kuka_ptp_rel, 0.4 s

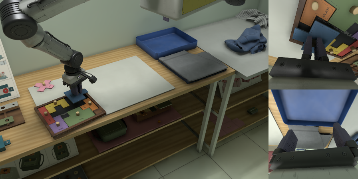R joints -5 51 -11 116 48 -93 26, 351 -400 212, 0 0 -100, 0 -100 0, 94. L joints 60 54 -124 105 44 -44 -94, 305 323 71, 0 0 -100, -15 99 0, 11. Torso joints 550. Base. Camera -581 831 826, 57 -56 -60, -70 -71 1

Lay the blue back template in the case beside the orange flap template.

R: PTP_REL {A1 0.05, A2 -0.05, A3 -0.05, A4 0.02, A5 -0.03, A6 -0.03, A7 0.04}
L: PTP_REL {A1 -0.87, A2 -0.54, A3 0.11, A4 -1.79, A5 -0.17, A6 1.03, A7 -1.19}
L: GRIP(0.4)
